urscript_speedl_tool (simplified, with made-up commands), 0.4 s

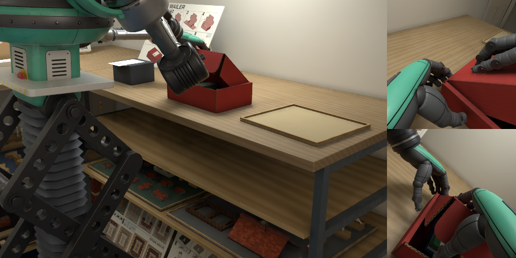R -11 281 1442, 16 97 16, 67 -23 70, 96, tips 14 -11 123, 21 103 125, 4 103 125, -13 100 122, -28 98 106. L 8 329 1520, 12 71 -69, -98 0 -17, 68, tips 15 -5 124, 22 -89 125, 4 -87 125, -13 -88 121, -27 -91 109. Base. Camera 1205, 0 32 95, 100 1 0

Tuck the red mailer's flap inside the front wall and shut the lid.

right: speedl(in_tool([0.000, 0.000, 0.000, 0.00, 0.00, 0.00]), a=5)
right: rq_move(37)
right: set_thumb([0.000, 0.000, 0.000])
right: set_index([0.000, 0.000, 0.000])
right: set_middle([0.000, -0.004, -0.002])
right: set_ring([-0.002, -0.009, 0.000])
right: set_little([0.000, 0.000, 0.000])
left: speedl(in_tool([0.000, 0.000, 0.000, 0.00, 0.00, 0.00]), a=5)
left: rq_move(88)
left: set_thumb([0.000, 0.000, 0.000])
left: set_index([0.000, 0.000, 0.000])
left: set_middle([0.000, -0.003, 0.003])
left: set_ring([0.000, 0.000, 0.000])
left: set_little([0.000, 0.000, 0.000])
set_base([0.000, 0.000, 0.000])
